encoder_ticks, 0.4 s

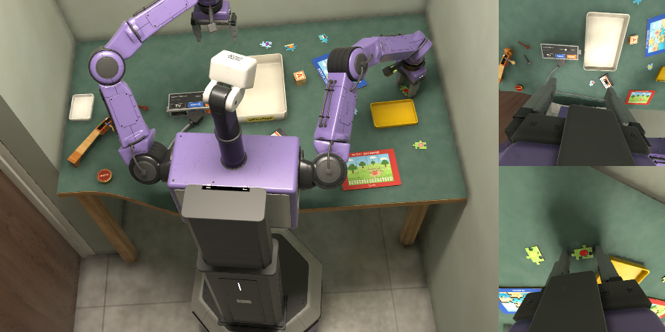R joints 121 4 -40 76 57 -67 20, 533 -498 780, 0 0 -100, -78 -62 0, 51. L joints 147 24 67 83 95 126 -171, 440 88 1125, 0 0 -100, 0 -100 0, 94. Torso joints 608. Base. Camera -715 -227 2469, 47 12 -87, 9 -99 -8
3421,2095,1590,2916,2701,1280,2279,51,3716,2319,2815,2993,3128,3482,103,94,608,0,0,2048

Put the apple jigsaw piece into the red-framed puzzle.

3406,2101,1597,2910,2701,1296,2272,51,3715,2317,2814,2990,3128,3483,102,94,608,0,0,2048
